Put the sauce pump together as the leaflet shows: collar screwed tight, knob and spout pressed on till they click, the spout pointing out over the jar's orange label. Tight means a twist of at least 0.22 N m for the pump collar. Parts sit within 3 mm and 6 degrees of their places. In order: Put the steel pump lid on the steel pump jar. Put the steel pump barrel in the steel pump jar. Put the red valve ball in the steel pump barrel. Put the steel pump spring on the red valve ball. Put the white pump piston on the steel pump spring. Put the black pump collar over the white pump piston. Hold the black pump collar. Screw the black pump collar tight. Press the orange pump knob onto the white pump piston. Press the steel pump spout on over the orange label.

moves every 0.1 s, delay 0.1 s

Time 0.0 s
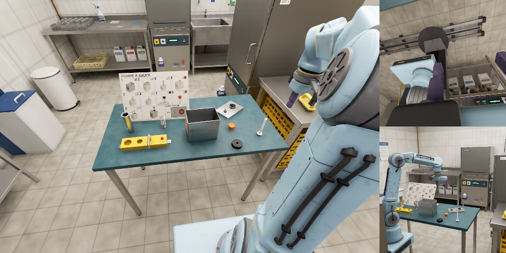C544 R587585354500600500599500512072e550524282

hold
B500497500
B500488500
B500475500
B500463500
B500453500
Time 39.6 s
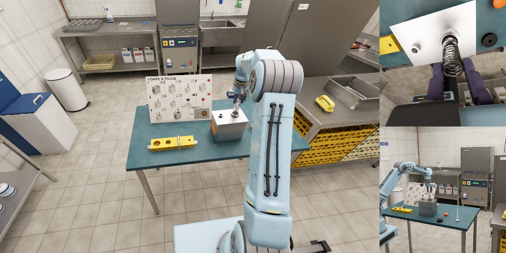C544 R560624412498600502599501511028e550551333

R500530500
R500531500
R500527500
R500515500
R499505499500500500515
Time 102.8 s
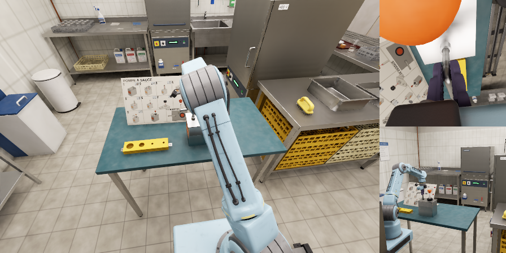C544 R506631407501600501512501401011e508554329

R499512500e498503503
R499511500e499503502
R499505500e500501500
R499499500e500500499
R499495500e500499499
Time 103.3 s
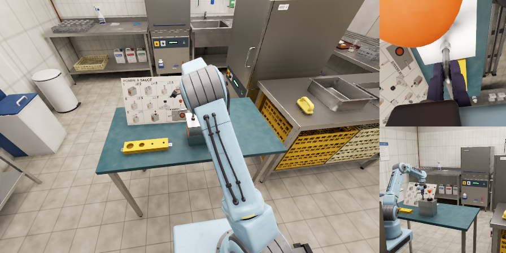C544 R506631407501600501512501401011e508554329

R499492500
R499492499500500501500
hold
hold
R499500500
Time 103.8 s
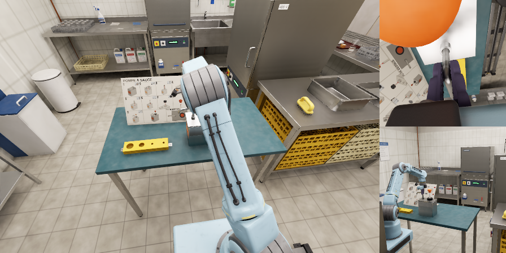C544 R506629407500600501512501401011e508553329

R499503500
R499503500
R499500500500500499515
hold
R499499499
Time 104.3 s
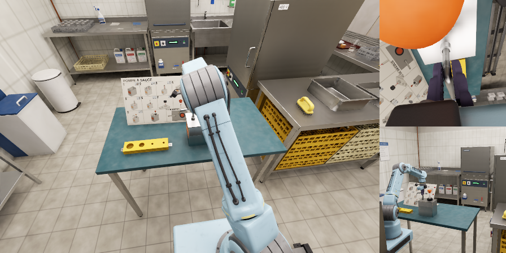C544 R506630407500600501512501401023e508554329

hold
R500497500
R500486502
R499473502
R494462498
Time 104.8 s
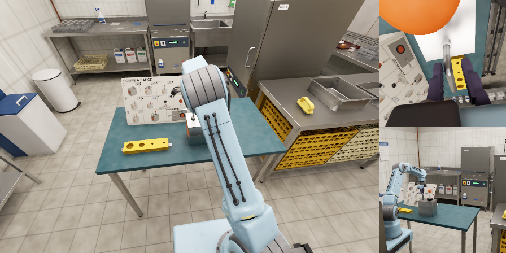C544 R505624407500600501512501401026e509553328

R487457491
R475465481
R466478474
R467488475
R474494480
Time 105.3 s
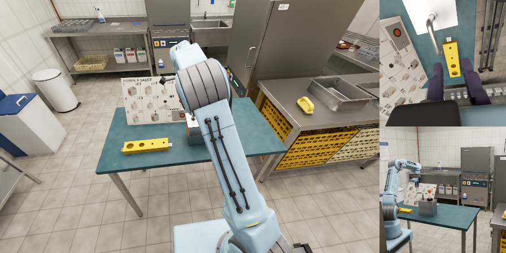C544 R492608398500600501512501401026e505546318

R486497489
hold
hold
hold
hold
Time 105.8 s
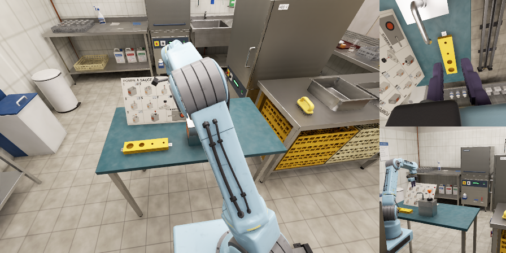C544 R488608395500600501512501401026e504545315

hold
hold
hold
hold
hold
